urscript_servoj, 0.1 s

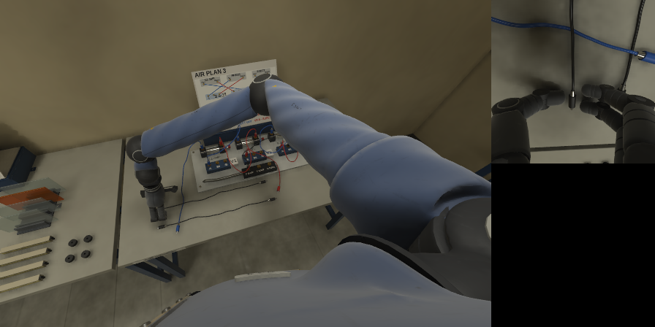R joints 74 4 -106 93 -65 -14 1, 585 230 -7, -4 16 -99, -100 6 5, 24, tips 0 -24 159, 15 22 160, -15 22 160. Torso joints 884. Base. Head -16 53. Camera 129 -23 829, 57 -17 -80, -28 -96 0
servoj([1.2980, 0.0655, -1.8435, 1.6299, -1.1347, -0.2482, 0.0116])
rq_move(215)
set_thumb([0.000, -0.024, 0.159])
set_index([0.015, 0.022, 0.160])
set_middle([-0.015, 0.022, 0.160])
set_torso([0.884])
set_base([0.000, 0.000, 0.0000])
set_head([-0.2871, 0.9290])

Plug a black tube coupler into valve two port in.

servoj([1.2978, 0.0660, -1.8435, 1.6306, -1.1337, -0.2489, 0.0110])
rq_move(224)
set_thumb([0.000, -0.020, 0.159])
set_index([0.015, 0.018, 0.160])
set_middle([-0.015, 0.017, 0.160])
set_base([0.000, 0.000, 0.0001])
set_head([-0.2856, 0.9293])
